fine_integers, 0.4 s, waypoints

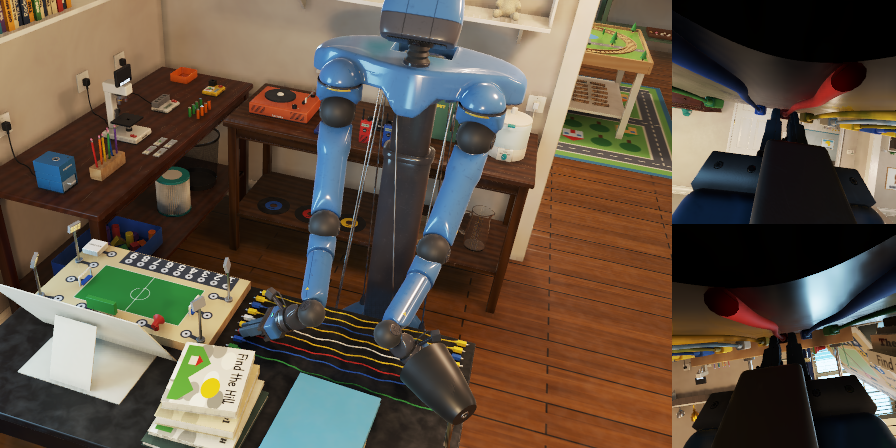R 615 -296 18, 3 -85 -53, 100 3 0, 12. L 616 298 18, 1 85 -53, -100 1 0, 12. Base. Camera 1898 244 1306, -81 -19 -55, -28 96 8
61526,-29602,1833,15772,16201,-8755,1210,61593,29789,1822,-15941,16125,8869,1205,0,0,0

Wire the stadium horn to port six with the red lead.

56089,-27878,9443,19490,14292,-4244,0,56122,28076,9403,-19547,14309,4307,48,9,10,-2
